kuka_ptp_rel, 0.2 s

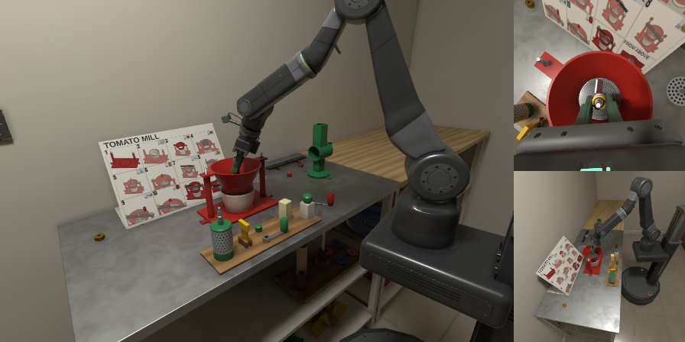R joints -22 34 89 7 34 -15, 598 159 156, 34 20 -92, 53 -85 1, 23. Torso joints 483. Base. Camera -53 730 475, 65 -67 -36, -73 -68 -4

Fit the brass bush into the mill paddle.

PTP_REL {A1 0.05, A2 0.29, A3 0.18, A4 0.12, A5 -0.46, A6 -0.18}
GRIP(0.0)
